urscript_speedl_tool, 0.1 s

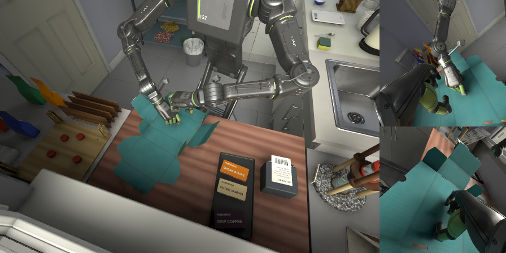R -106 770 549, 0 100 -2, 79 -1 -61, 30, tips 16 16 107, 16 78 107, 6 44 74, -10 40 66, -22 39 60. L -49 606 496, -20 98 8, 89 21 -41, 30, tips 16 -16 107, 16 -77 107, 6 -44 74, -10 -40 66, -21 -39 60. Base. Camera 770, -1 83 55, 100 1 0

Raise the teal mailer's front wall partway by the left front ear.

speedl(in_tool([0.000, 0.000, 0.000, 0.00, 0.00, 0.00]), a=5) # right
rq_move(168) # right
set_thumb([0.000, 0.000, 0.000]) # right
set_index([0.000, 0.000, 0.000]) # right
set_middle([0.000, 0.000, 0.000]) # right
set_ring([0.000, 0.000, 0.000]) # right
set_little([0.000, 0.000, 0.000]) # right
speedl(in_tool([0.000, 0.000, 0.000, 0.00, 0.00, 0.00]), a=5) # left
rq_move(178) # left
set_thumb([0.000, 0.000, 0.000]) # left
set_index([0.000, 0.000, 0.000]) # left
set_middle([0.000, 0.000, 0.000]) # left
set_ring([0.000, 0.000, 0.000]) # left
set_little([0.000, 0.000, 0.000]) # left
set_base([0.000, 0.000, 0.00])
